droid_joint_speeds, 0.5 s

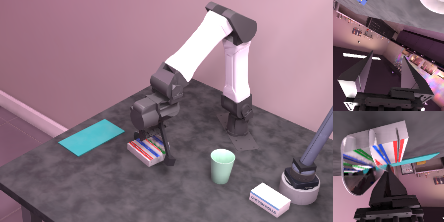R joints 25 10 117 53 136 91, 365 -258 839, 30 -65 -70, 91 42 0, 0. L joints -59 -46 156 35 20 -36, 262 345 912, 91 -31 -28, 23 93 -28, 75. Camera 668 987 1751, -24 -81 -54, -97 25 6

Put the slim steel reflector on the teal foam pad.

[0.00, -0.03, -0.09, 0.13, 0.00, 0.00, 1.00, 0.00, 0.00, 0.00, 0.00, 0.00, 0.00, 0.00]
